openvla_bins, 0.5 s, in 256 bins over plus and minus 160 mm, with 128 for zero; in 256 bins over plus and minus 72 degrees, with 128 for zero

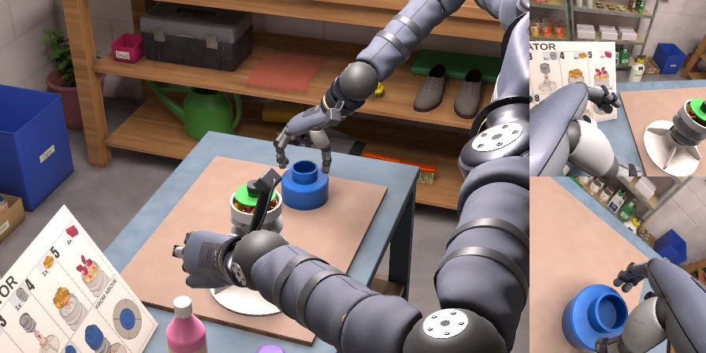R 80 -25 1778, 4 84 55, -93 -17 32, 72, tips 15 4 124, 24 91 125, 7 91 126, -10 40 66, -22 39 59. L -53 113 1262, 24 21 95, 95 13 -27, 82, tips 15 2 124, 24 -95 125, 6 -96 125, -10 -40 66, -21 -39 59. Base. Camera 1040, -4 -84 -54

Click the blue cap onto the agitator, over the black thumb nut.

128 137 134 128 128 128 194 128 128 128 128 128 128 128 128 128 128 128 128 128 128 128 128 128 128 128 128 128 219 128 128 128 128 128 128 128 128 128 128 128 128 128 128 128 128 128 128
